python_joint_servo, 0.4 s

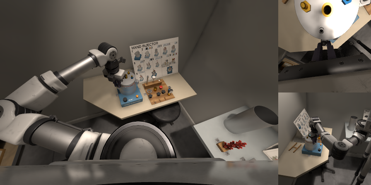R joints -81 98 83 123 79 92 157, 620 128 170, 0 0 -100, -34 -94 0, 15. Torso joints 646. Base. Head -1 55. Camera 242 -1 623, 57 -1 -82, -2 -100 0
arm.servo_j([-1.407, 1.710, 1.448, 2.139, 1.385, 1.601, 2.742])
arm.gripper.move(0.015)
torso.move(0.646)
base.move(0.000, 0.000, 0.000)
head.move(-0.017, 0.959)

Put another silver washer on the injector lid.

arm.servo_j([-1.408, 1.718, 1.433, 2.140, 1.371, 1.609, 2.743])
arm.gripper.move(0.030)
head.move(-0.018, 0.959)
